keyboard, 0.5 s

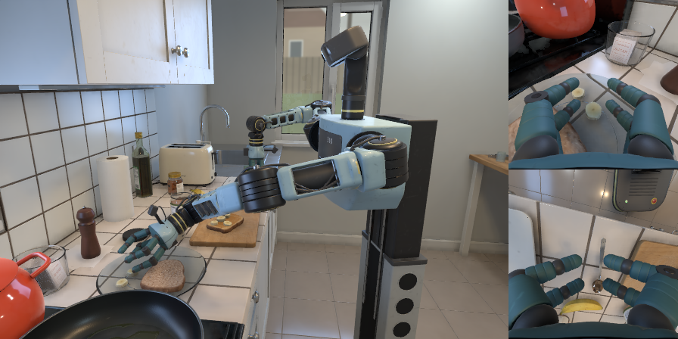R 6 376 1319, 0 100 0, 10 0 -99, 24, tips 19 -20 109, 19 20 109, -19 20 109, -19 -20 109. L -325 437 756, -72 41 -56, -61 0 79, 38, tips 19 27 131, 19 -27 131, -19 -27 131, -19 27 131. Base. Camera 489, 0 25 97, 100 0 0

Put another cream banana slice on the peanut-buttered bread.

L> f14 s1 e2
